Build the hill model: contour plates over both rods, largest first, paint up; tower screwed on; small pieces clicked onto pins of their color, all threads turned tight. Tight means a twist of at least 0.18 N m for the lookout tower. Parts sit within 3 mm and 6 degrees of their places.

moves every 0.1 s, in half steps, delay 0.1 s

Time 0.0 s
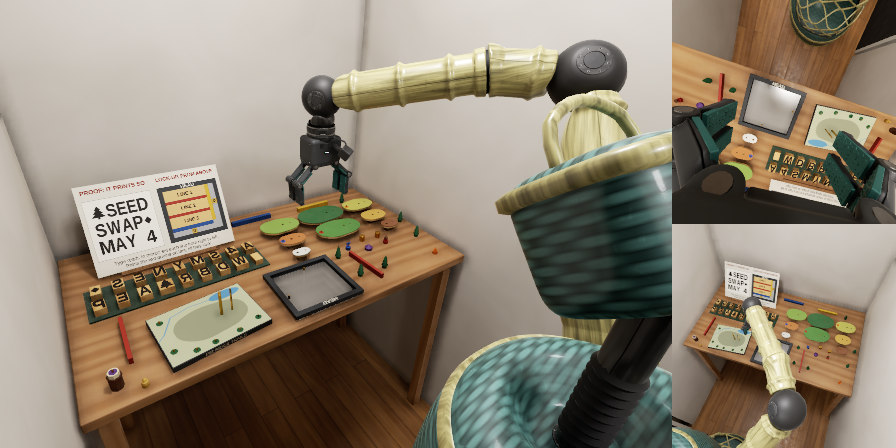C529 R494599466500600501419500441112e607521428

hold
B504500500
B514500500
B526500500
B538500501
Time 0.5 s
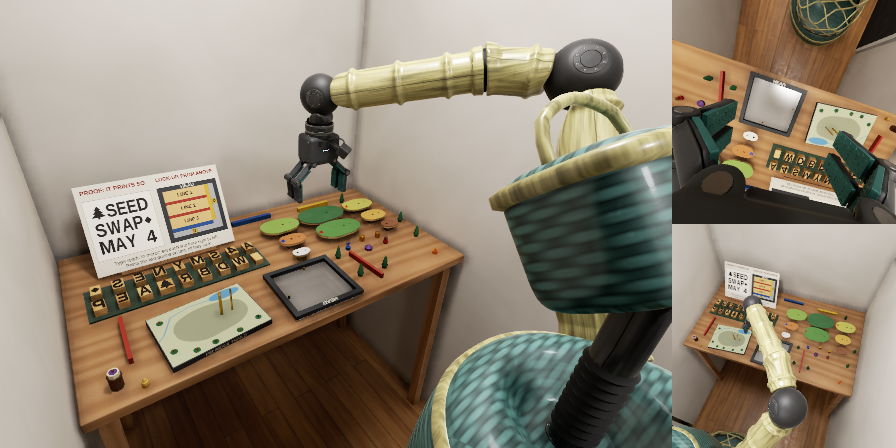C529 R491599470500600501419500441112e604521433

B549500501
B557500500
B561500500
B562500501
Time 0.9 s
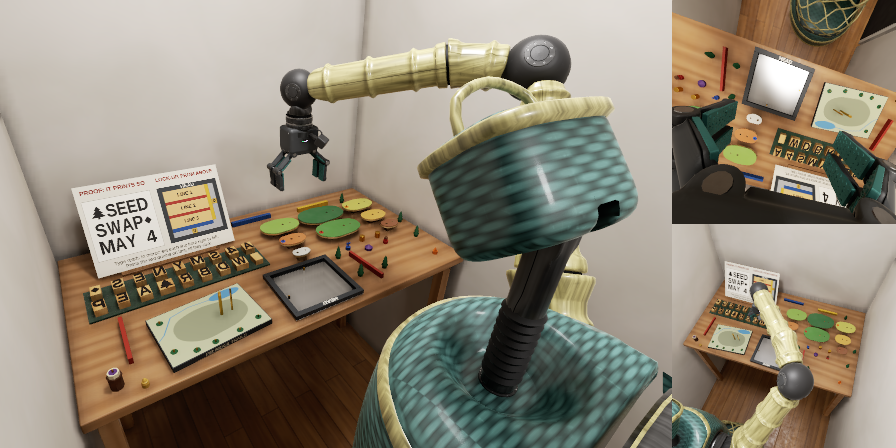C529 R477599489500600501420500441112e589521452

B560500501
B555500501
B548500501
B536500501
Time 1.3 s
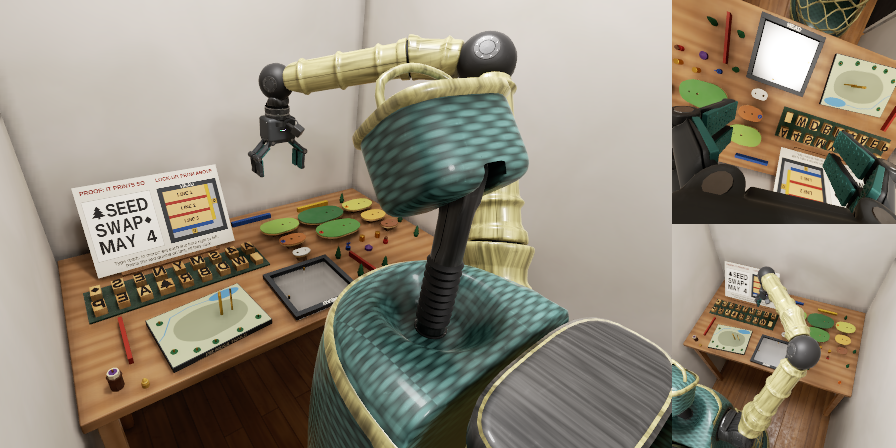C529 R462600508500600500420500440112e575521471

B523500500
B511500500
hold
hold
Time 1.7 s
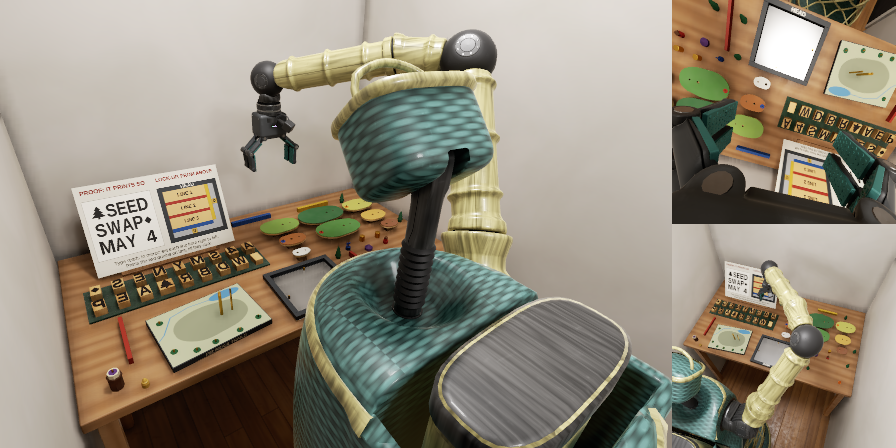C529 R458599513500600500420500440112e571521476

R500500500
hold
hold
hold
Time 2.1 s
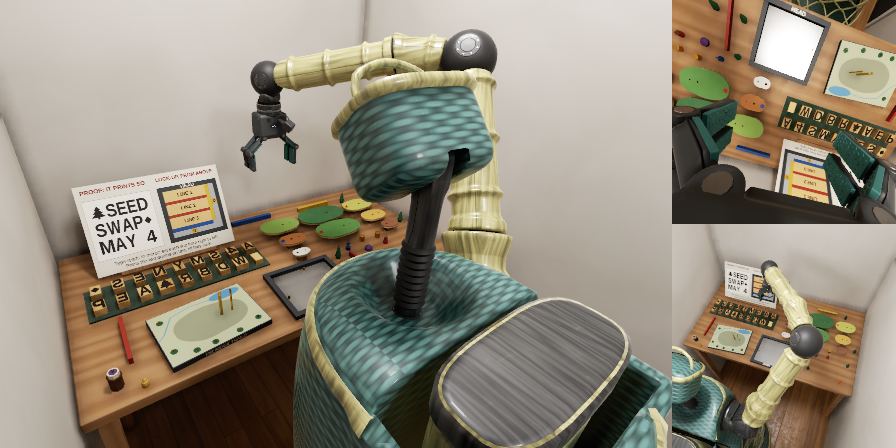C529 R458599513500600500420500440112e571521476

R489516471500486500500
R477534443500468500500
R469546425500456500500
R468548418500448500500e481514517
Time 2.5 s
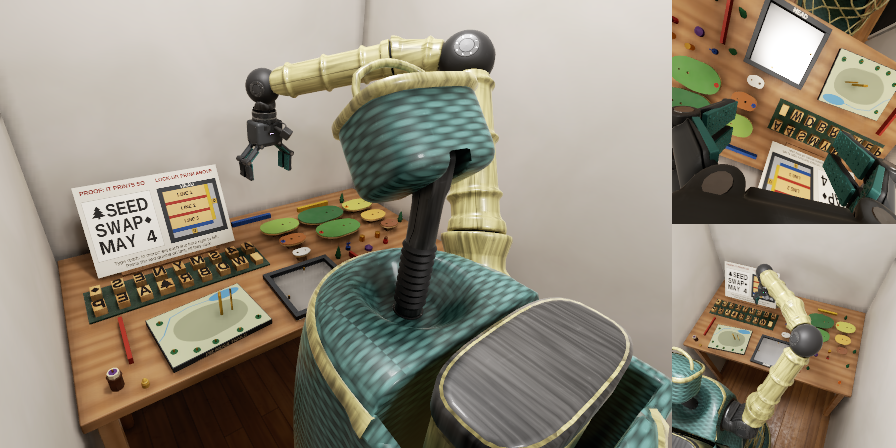C529 R454606503500600501434501425112e569522477

R468548418500444500500e479518520
R470548423500444500500e477520521
R471548426499444502500
R471548429497444501500
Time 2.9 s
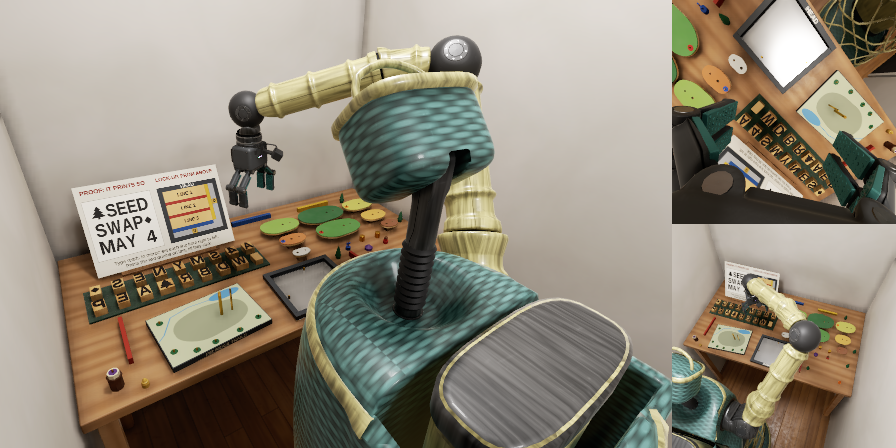C529 R448617486500600501470501404112e563526481

R474548432497444501500
R474550432499444502500e464524523
R472550431499444502500e459526523
R473552430500444500500e451528521
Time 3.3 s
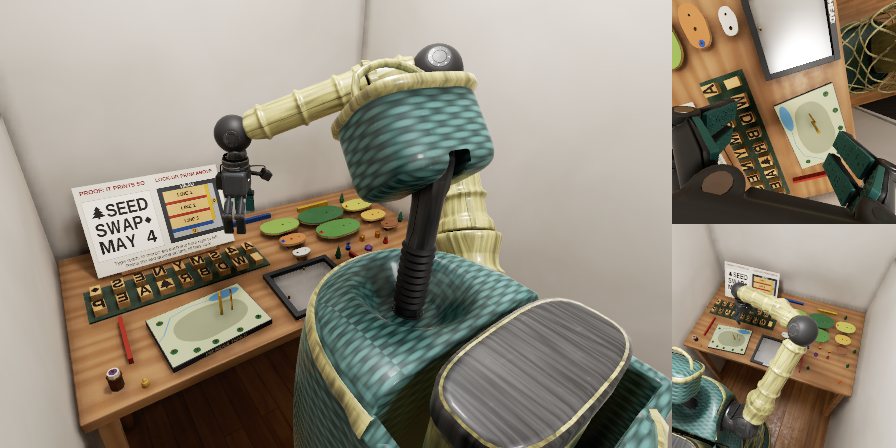C529 R442627471500600501513501401112e555530485

R471556429498444499500
R471558426497444501500
R469562425499446502500
R472566427500452500500e433532508
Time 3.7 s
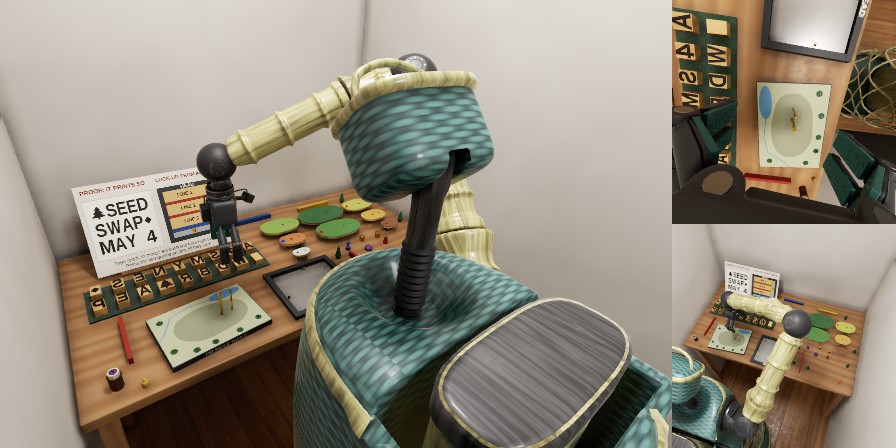C529 R435640455500600501553500415112e542536487

R478560442500470500500
R487550463497486501500
R495532484
R500518496
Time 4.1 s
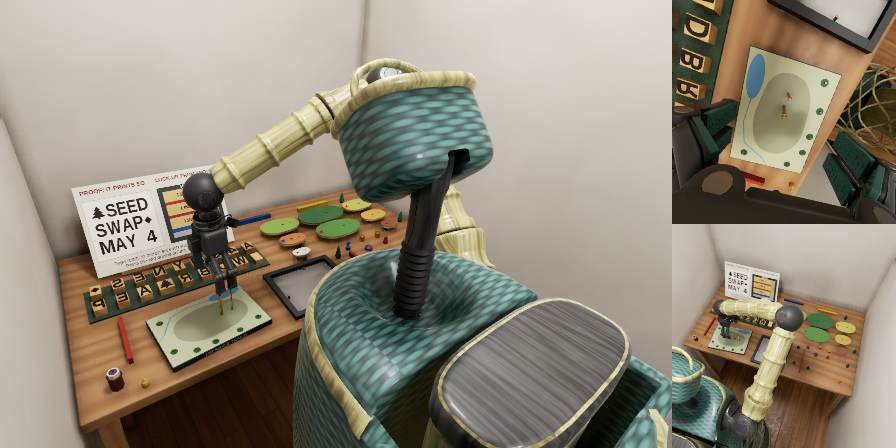C529 R432651446501600500565500424112e532541488

R500508500
hold
R500500500
hold
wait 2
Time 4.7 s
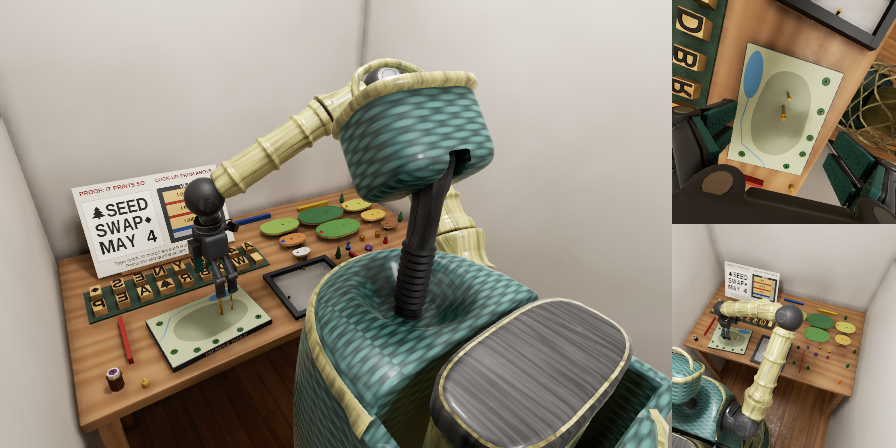C529 R432652446500600500565500424112e532541488

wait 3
R509482521
R520464546e549498519
R536466578e572506531
R547480600e581516539
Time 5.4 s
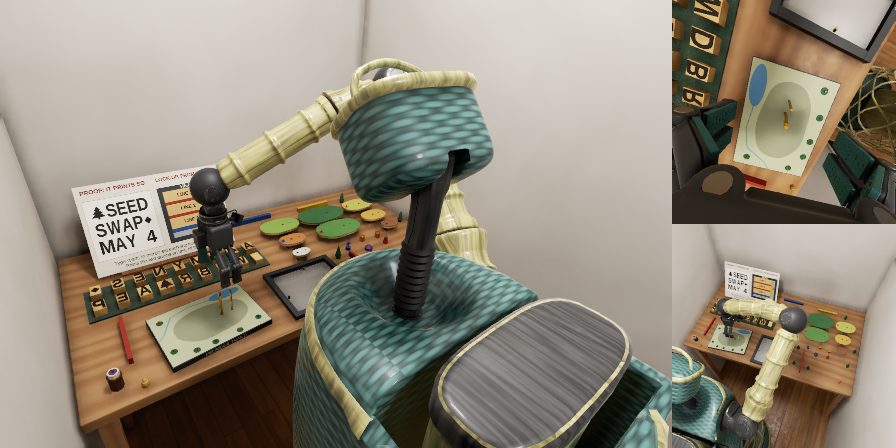C529 R436647456500600500565500424112e541541492

R551488614e585522541
R551492616e585524536
R552494615503498499500e581526532
R552494615e576526529
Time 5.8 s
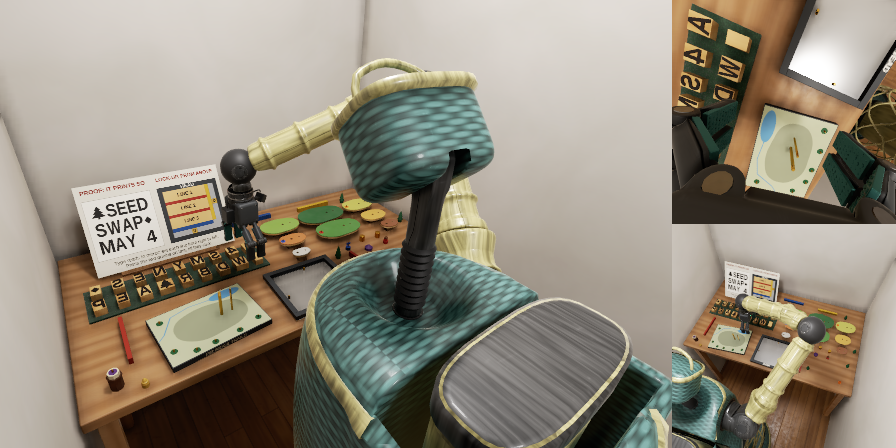C529 R446645478500600499565500424112e555545498

R551496616e573526525
R551500616e568528522
R551500616e563530519
R551500616e559528517
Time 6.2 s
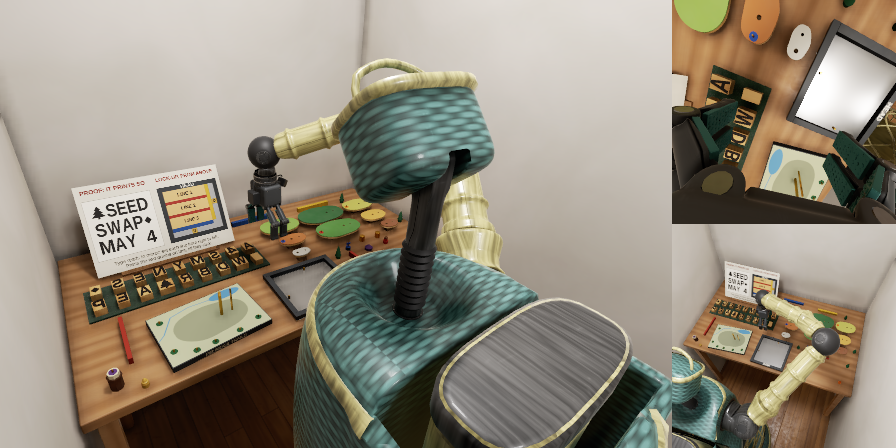C529 R459644506500600500565500424112e575554506

R551502616e553530516
R551504616e547530515
R552506619e543530513
R550508618e536530513
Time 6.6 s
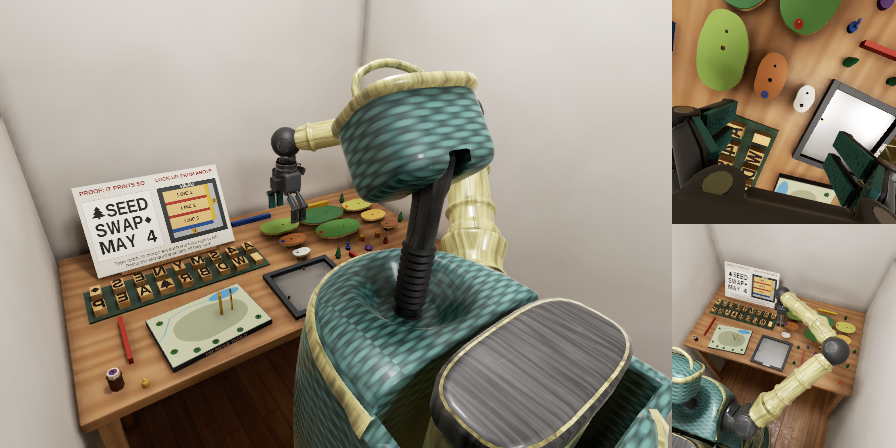C529 R469644528500600499565500424112e584559508

R551510616e530530512
R551512616e525530512
R551514616e518530513
R551514616e514530512
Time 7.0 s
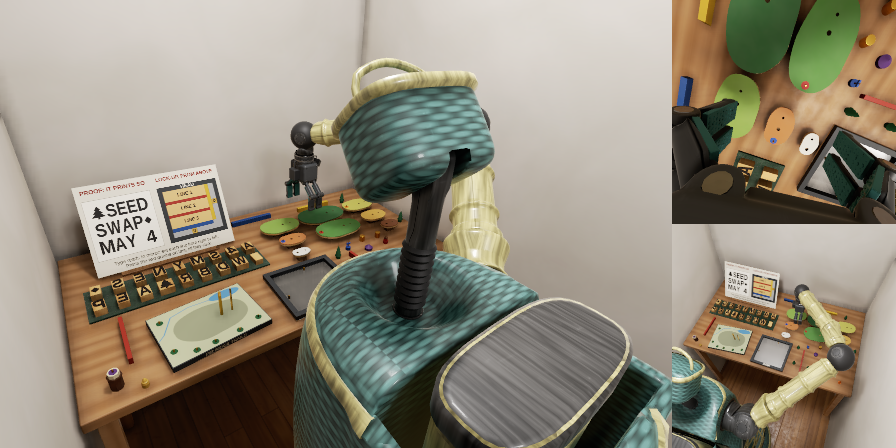C529 R482647557500600499565499424112e592568512

R550514615e507530513
R550518615e502532513
R547518612
R543520602
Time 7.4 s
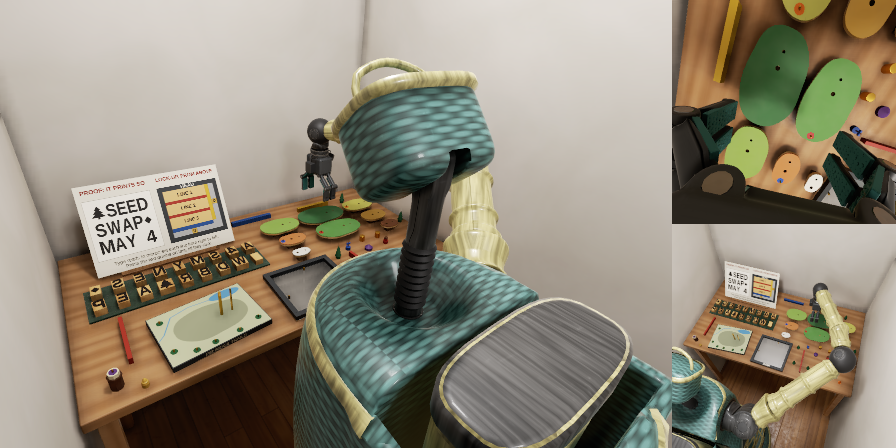C529 R493651582500600499565499424112e592575515

R533522576
R521528549
R510522524
R501516507
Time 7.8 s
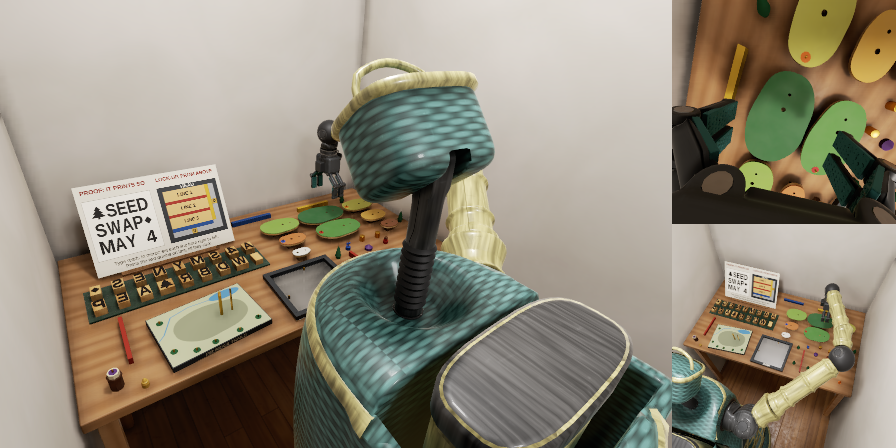C529 R499656594500600499565499424112e590579517

R498506499502498501500
R499502497
hold
R498500499
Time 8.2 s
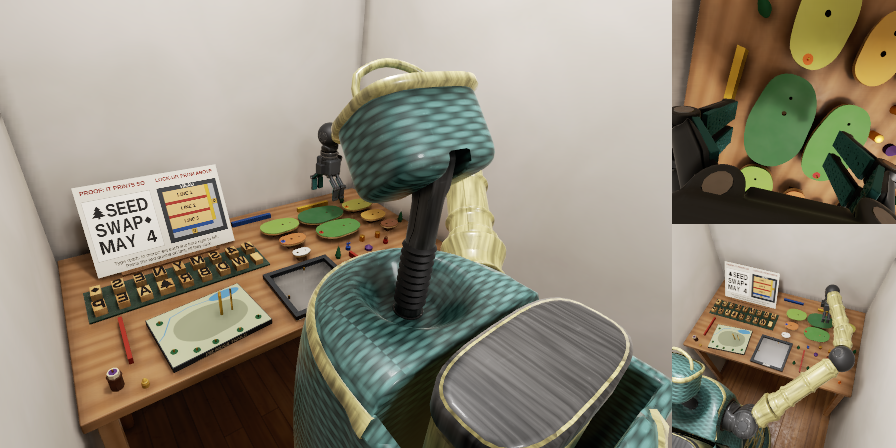C529 R499657594500600500566500425112e590579517

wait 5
R498498499
hold
R498498499
R498498499
hold
R500502500
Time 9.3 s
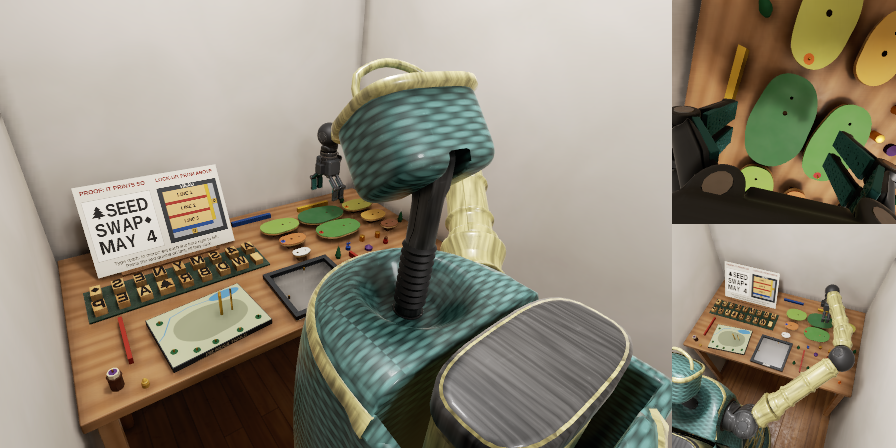C529 R498657594500600500566500425112e590579517

R512518507500504500500e510514503
R524538514500506500500e515524506
R530554519500508500500e514528508
R529560518500506500500
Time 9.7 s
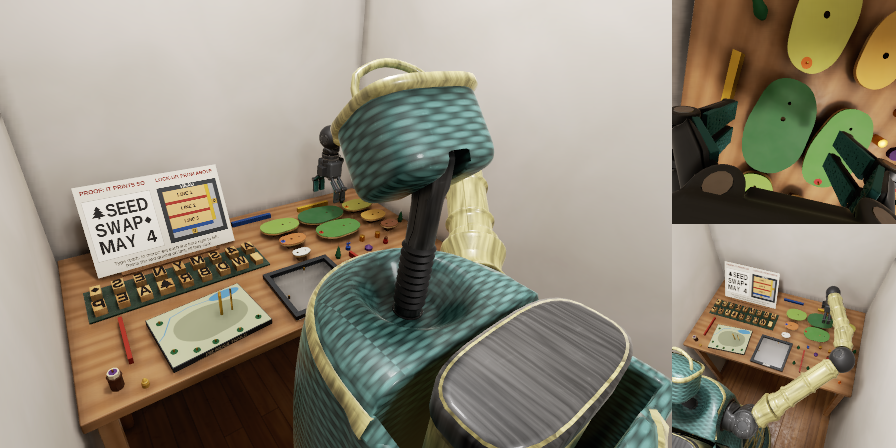C529 R502663596500600500564500423112e592583518

R517560510500504500500
R508558502
R500544500
R500532500
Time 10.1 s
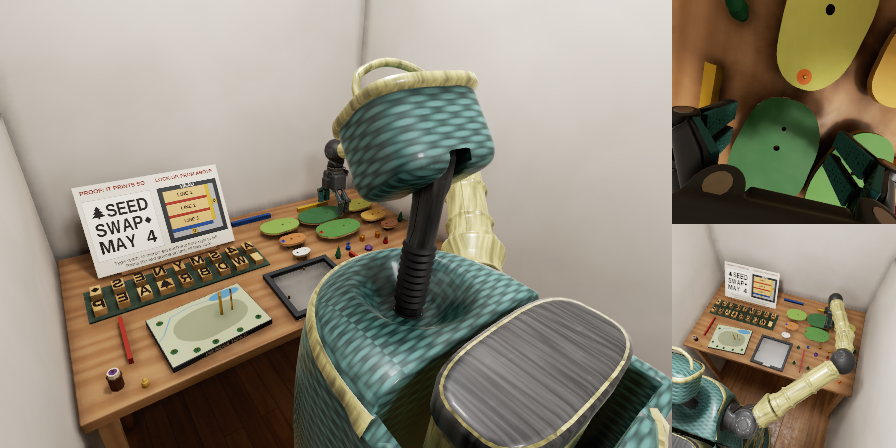C529 R505676598500600500562500421112e592588520

R501514498
hold
R498498499
R498498499501500498482
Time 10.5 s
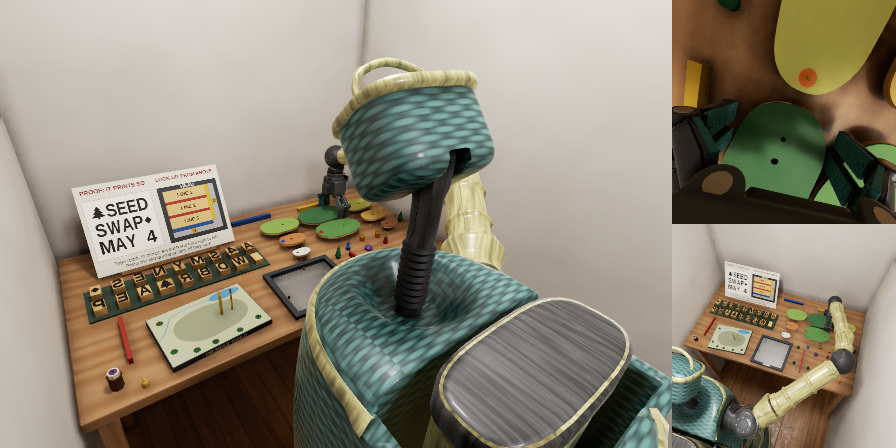C529 R505679598500600500562500421112e591589520

hold
hold
hold
R500496500
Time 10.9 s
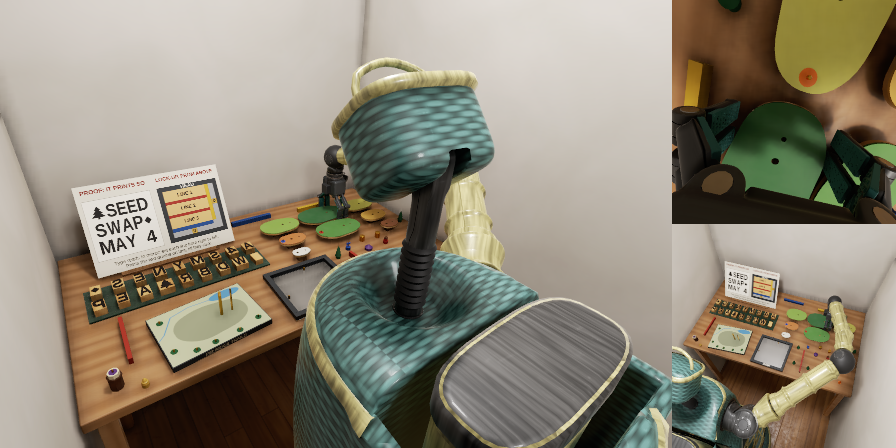C529 R505679598500600500562500421108e591588520

R500484500
R498468499e509496496
R498456496e509492496
R499458497e506486494
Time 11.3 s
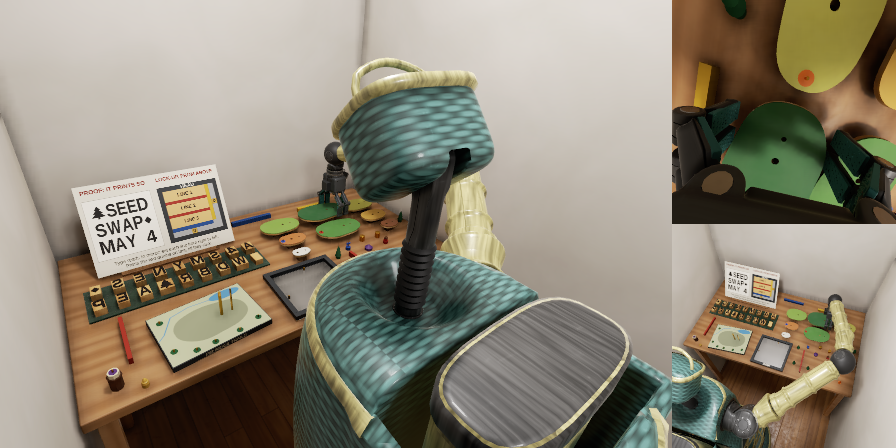C529 R505673598501600500561500421108e592587520

R498472499499500502500
hold
hold
hold
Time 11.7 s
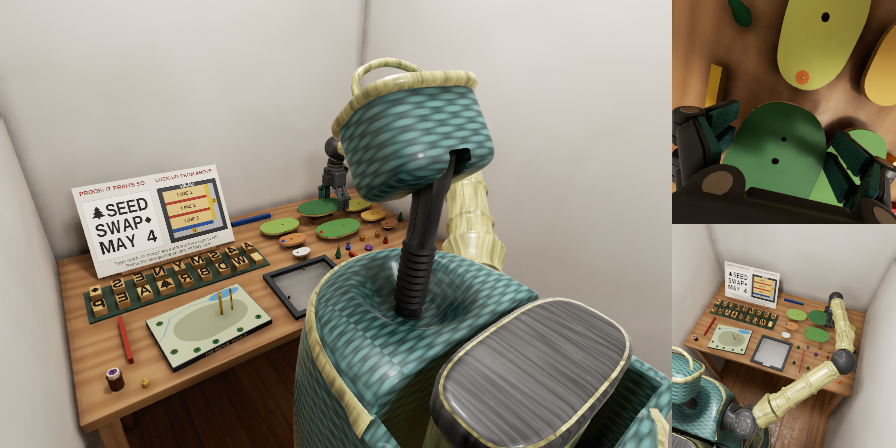C529 R505670598500600500561500421108e593586519

R485488469
R471480438
R461472411500498500500
R451472396e512470486
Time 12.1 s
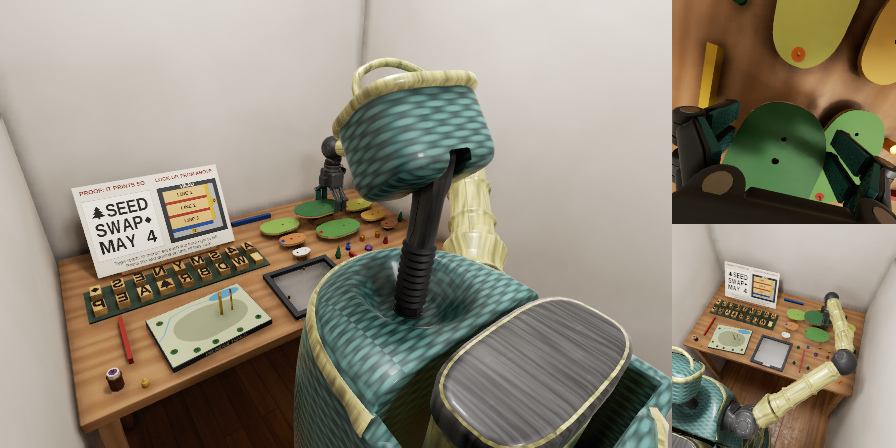C529 R500667587500600501562501421108e595581517

R448474388498498499500e507472488
R448476385498496499500e501468487
R448474385e495468488
R446476384497498501500e488470489
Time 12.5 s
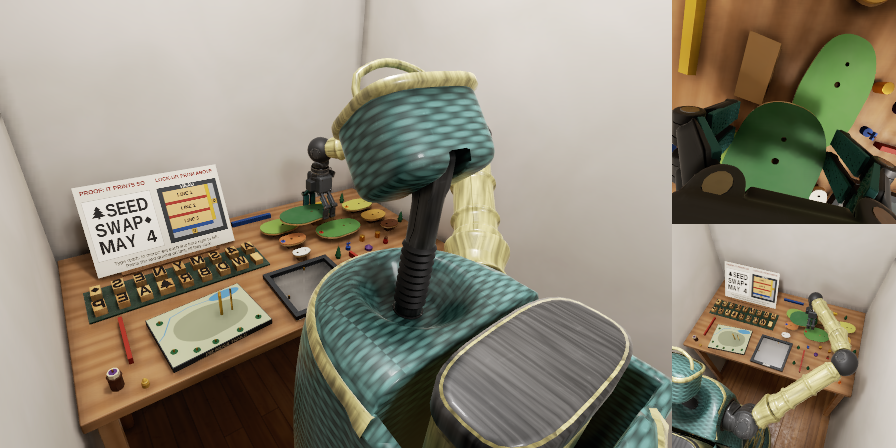C529 R489662563500600501563501423108e595574514

R448478385497498501500e483470490
R448480385497498501500e476468489
R446480384497496501500e471468490
R446484384e464470491
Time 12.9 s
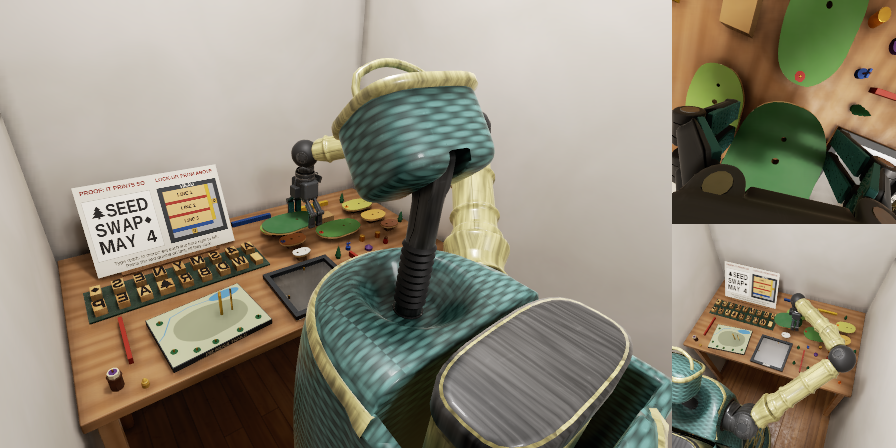C529 R478658538500600501565501424108e591567512

R446486384e458470490
R446486384497498501500e454470488
R446488384497496501500e448470487
R446490384e443470486
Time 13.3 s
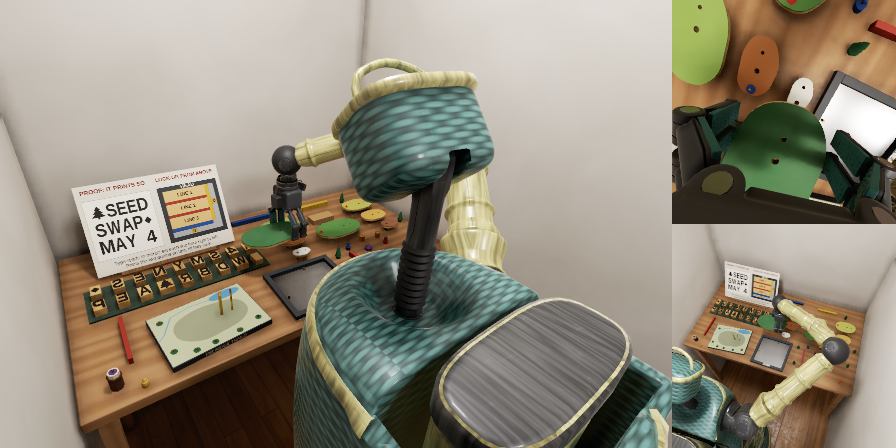C529 R468655516500600501566500425108e583561510

R446492384500498500500e437470485
R446494384499498502500e432470482
R446496384497496501500e428472480
R446496384e423474477
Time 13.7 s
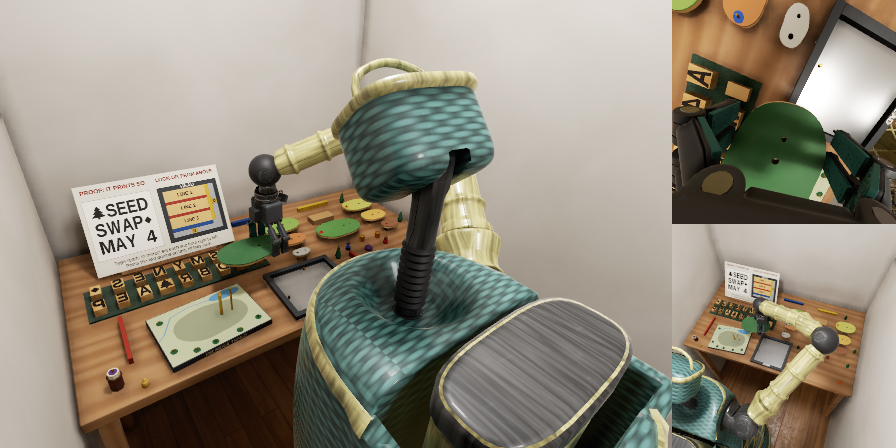C529 R455654488500600501567501426108e566552505

R446498384497498501500e420476475
R446500384e417478472
R447502390499498502500e416482469
R451508399e421486469
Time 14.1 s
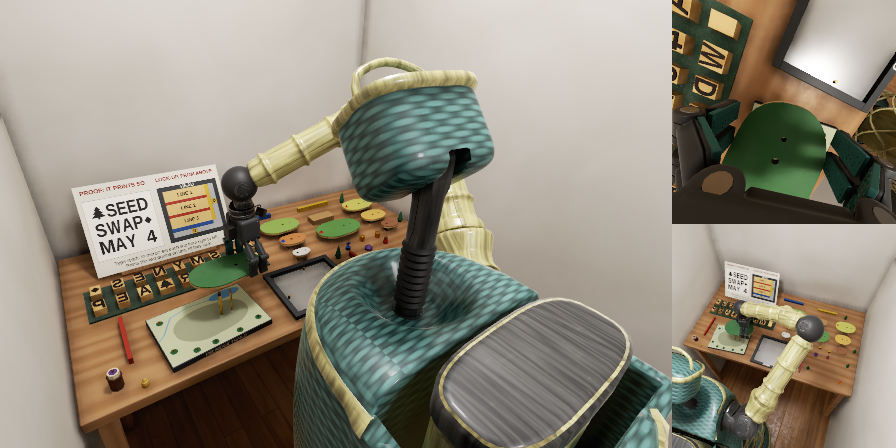C529 R443654464500600501568501427108e547546498

R464518425497498501500
R478528453
R490526481
R496516495
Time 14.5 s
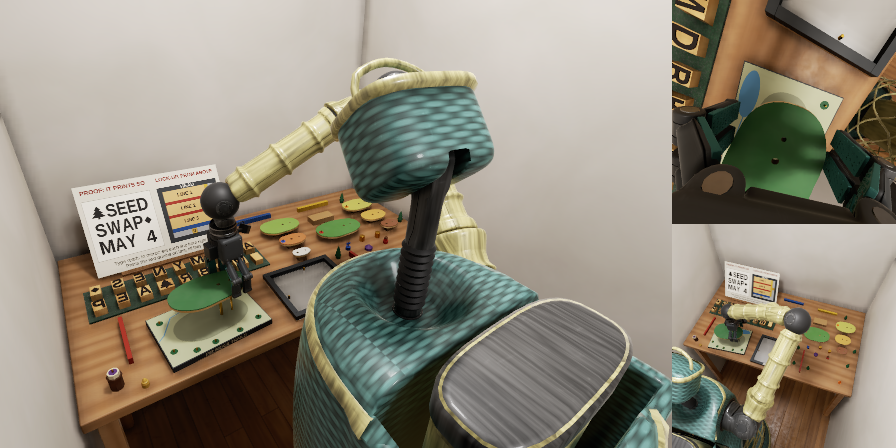C529 R438659452500600500569500428108e537546494

R498508499
hold
hold
hold
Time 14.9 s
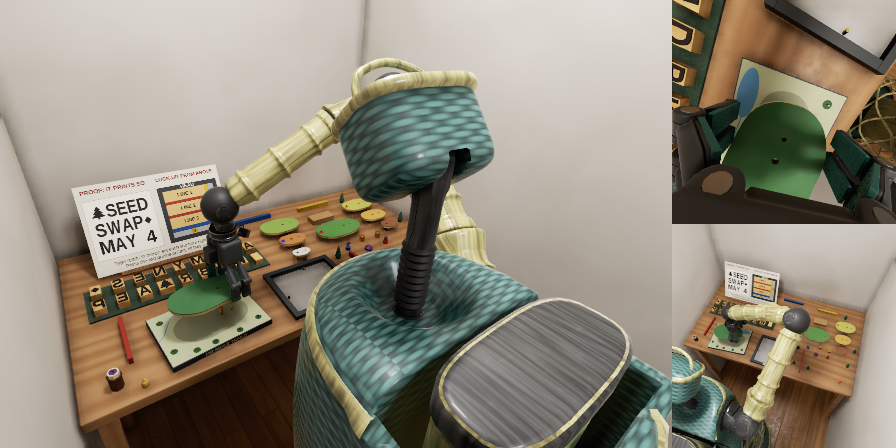C529 R438660452500600500569500428108e536547495

hold
hold
R500500500
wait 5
R503500499
R503504499
R503506499
R501508498
R500506500
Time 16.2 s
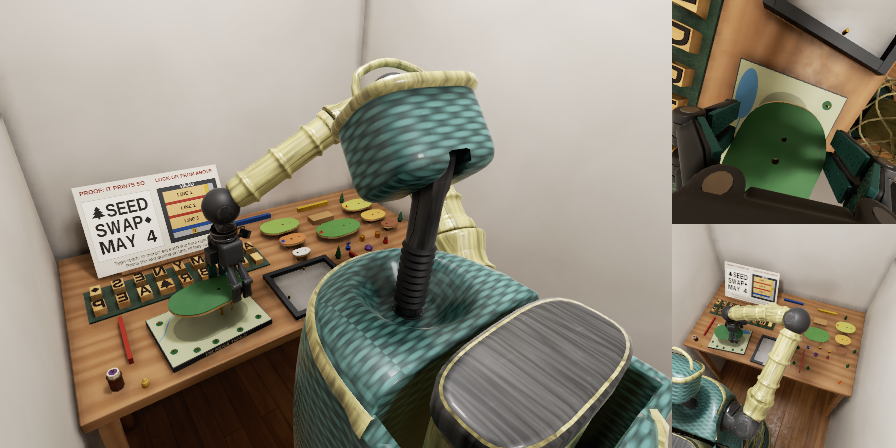C529 R438661452500600500569500428108e536547495

R500506500
R500506500
R500506500
R500504500
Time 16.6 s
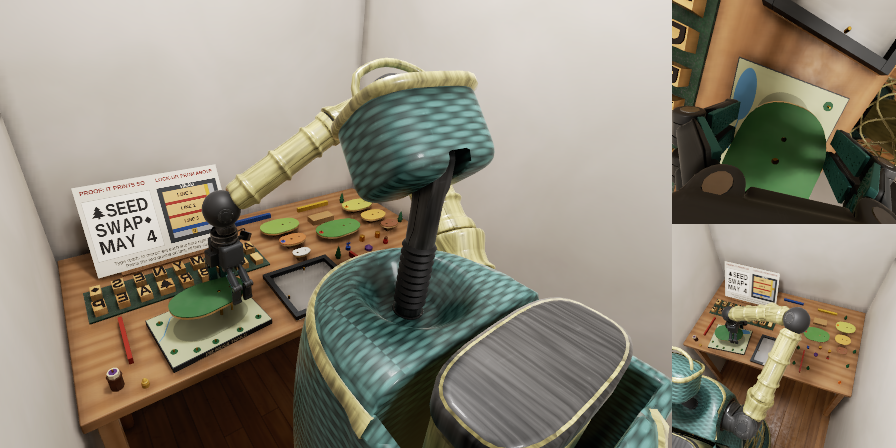C529 R438663452500600500569500428108e535547495

hold
hold
hold
R500522500e490512506
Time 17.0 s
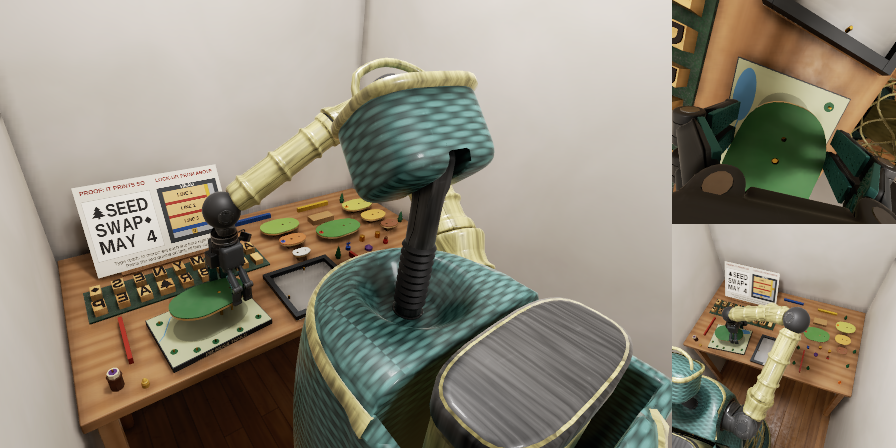C529 R438663452500600500569500428108e535547495

R500546500e479522509
R498560499e473526508
R499558497e474526506
R501548498e478522506
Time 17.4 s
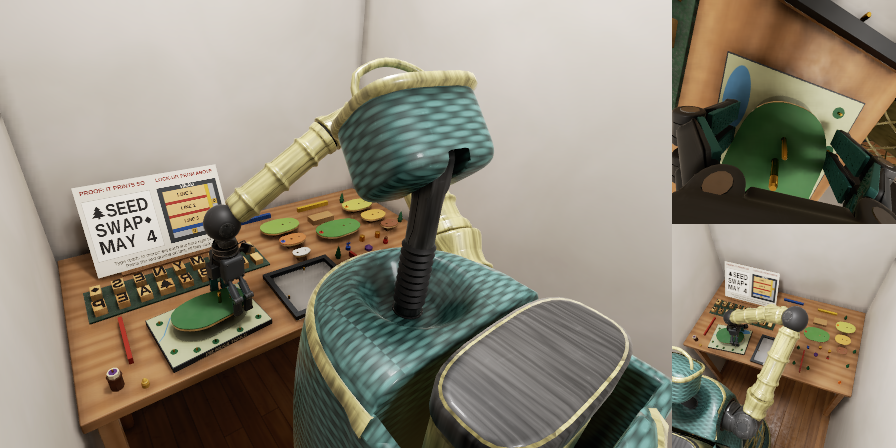C529 R438675452500600500569500428108e530553497

R500536500e484514505
R500518500e490508501
Re498502499
hold
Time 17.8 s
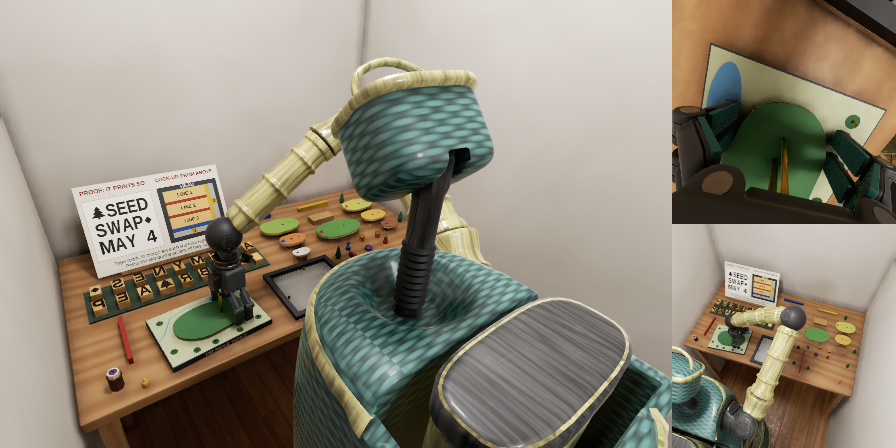C529 R438680452500600500569500428108e528554497

R500500500
hold
hold
R500500500500500500510
hold
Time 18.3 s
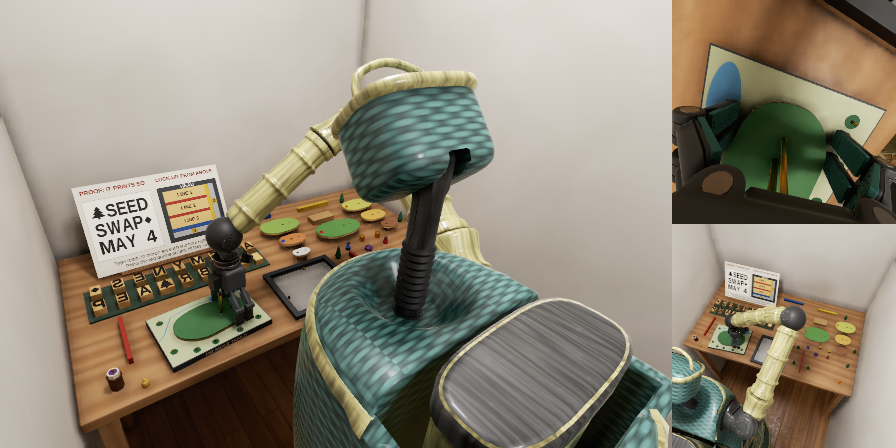C529 R438680453500600500569500428108e528554497

R500486500
R499460497
R499432497e532476495
R499412497e541470493
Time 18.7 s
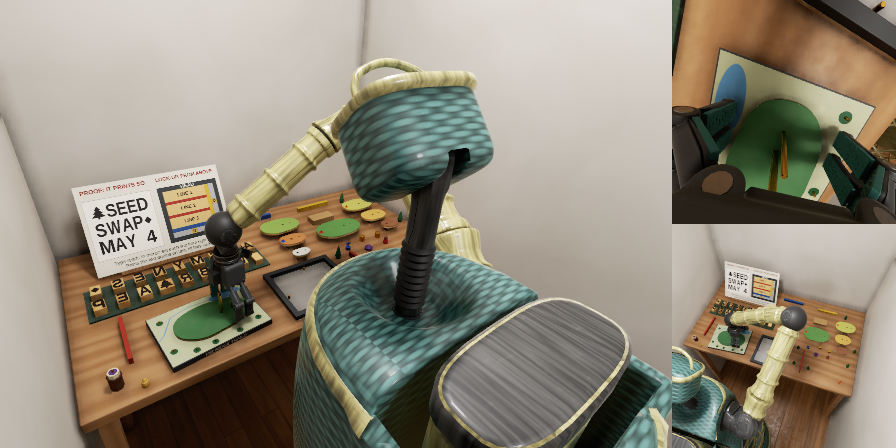C529 R438672452500600500569500428112e531551496

R499404502e542466491
R499408502e538468489
R500424500e531474490
R501440498e524482490
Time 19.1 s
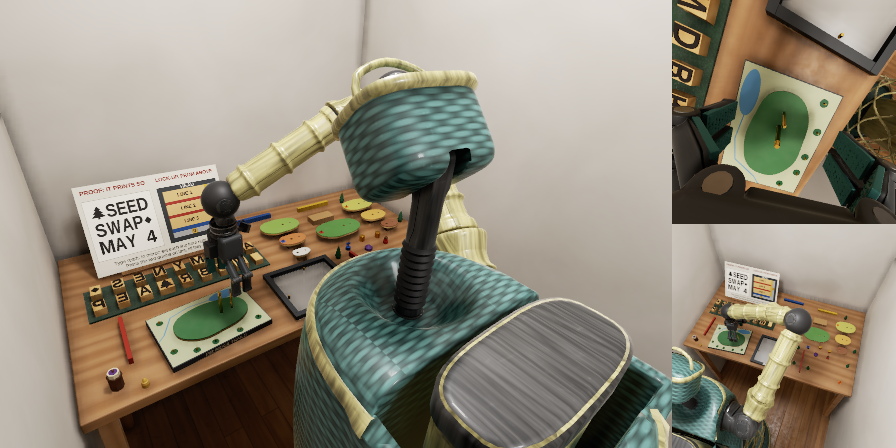C529 R438653452500600500569500428112e540544494

R499462497e513488493
R498484499e504494498
Re500498500
hold
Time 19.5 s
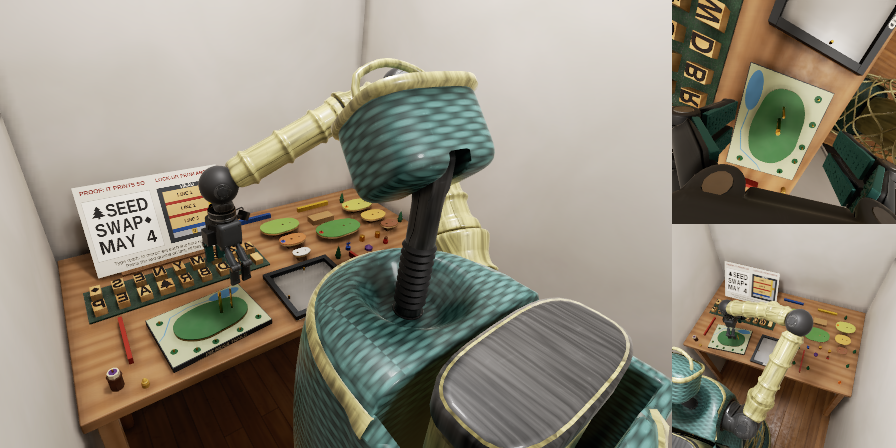C529 R438648452500600500569500428112e542542493

R500500500
hold
hold
R502502505
R504504518e504498500
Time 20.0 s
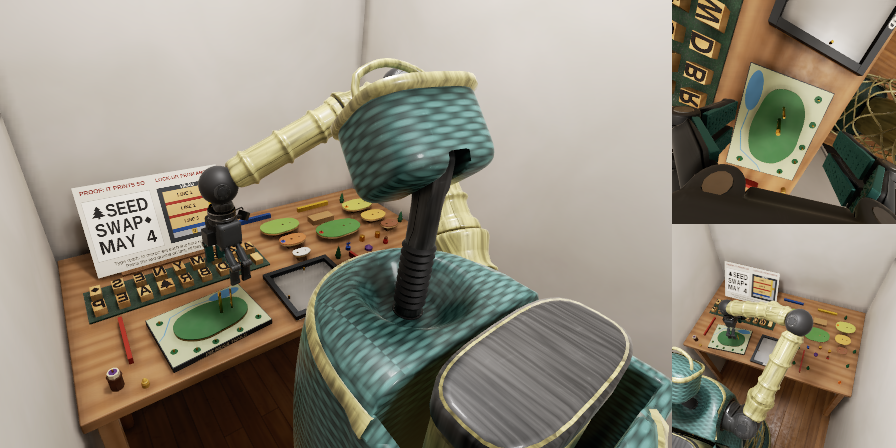C529 R438648452500600500569500428112e542542493

R507506536499500497500e510494499
R511508554500502496500e515492497
R516510573500502496500e523490497
R523510593497502496500e530488496
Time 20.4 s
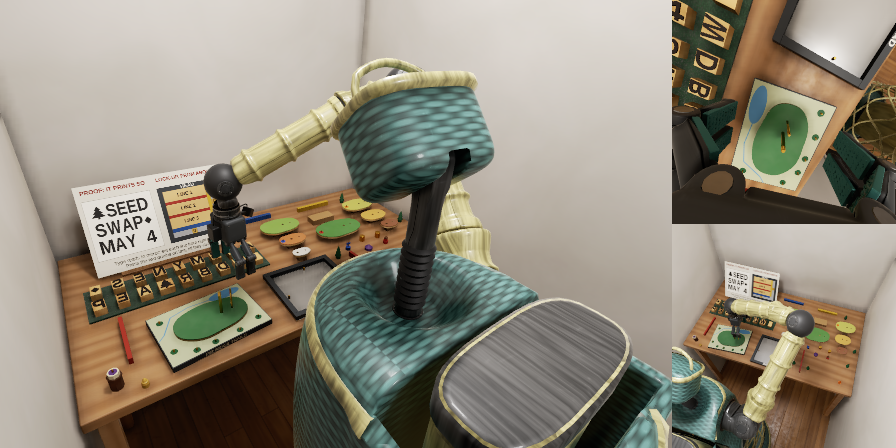C529 R441650464503600500568498427112e545541493

R532510610497504496500e534484496
R541512622499504497500e537484496
R552510632499504497500e539482492
R563506641499504497500e543482490
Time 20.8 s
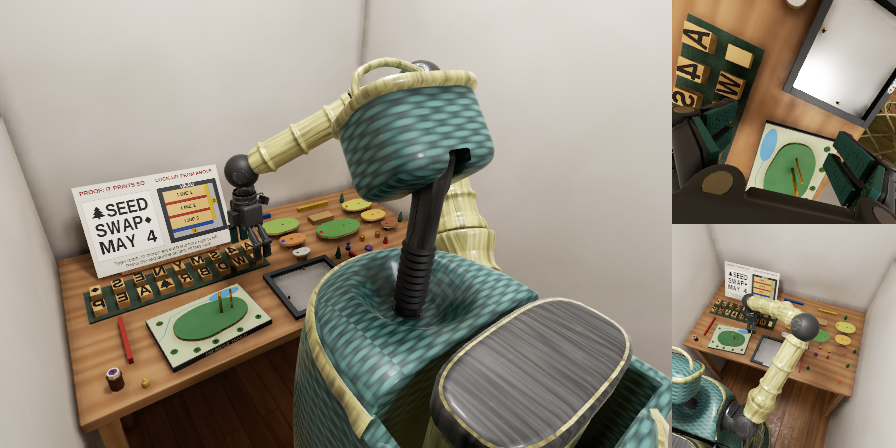C529 R448652487505600497567495426112e551539493

R575502648501506498500e545482489
R586500649502506501500e547482490
R594496647502504501500e548482488
R602492640502504501500e545482486
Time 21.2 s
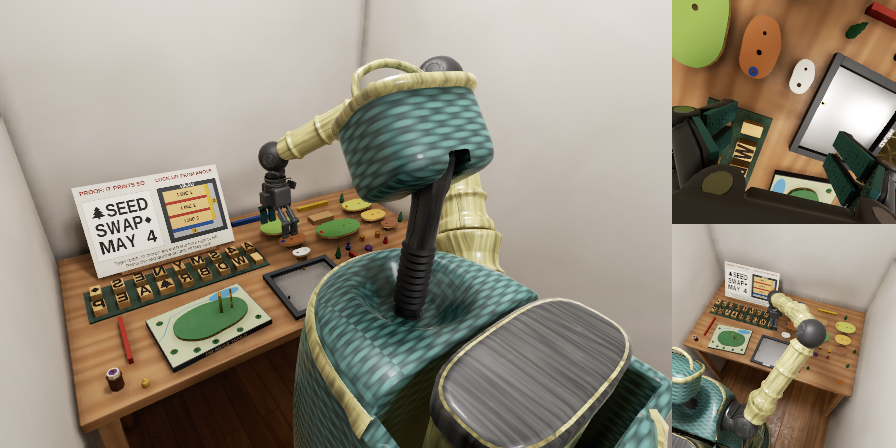C529 R468652523504600496564494423112e565535491

R607490632503504502500e545484486
R607490620505504503500e542484487
R605488607505504503500e537486487
R599488593503504502500e532488488
